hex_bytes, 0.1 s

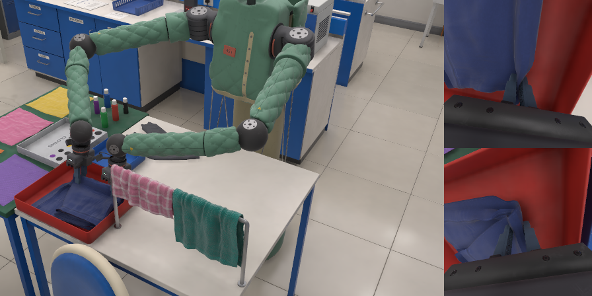R -525 1210 1543, -9 98 -17, 48 19 86, 22. L -369 1210 1455, -10 98 -18, 60 20 77, 8. Base. Camera 1242, 2 56 83, 100 -4 0

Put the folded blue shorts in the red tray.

8038257FB7C77F8802AB27FE82E7F57D980481BABC800800800
